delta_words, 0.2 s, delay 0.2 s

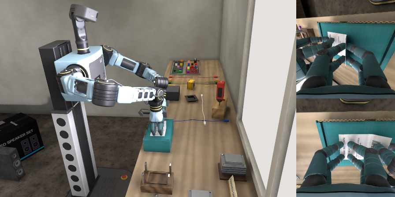R 7 692 1077, 2 100 2, 18 -3 98, 8, tips 18 -12 131, 19 12 131, -19 12 131, -19 -11 130. L 20 680 1151, -9 84 -53, 15 54 83, 0, tips 18 6 130, 19 -5 130, -19 -5 130, -19 6 131. Base. Camera 776, -3 42 91, 100 6 0

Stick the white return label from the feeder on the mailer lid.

R down 8 near 1 tipleft 1 open 1t501500500i500499500m500501500r500495503 L up 2 tipaway 0 open 3t500505500i500495500m500495500r500505500 B500500500
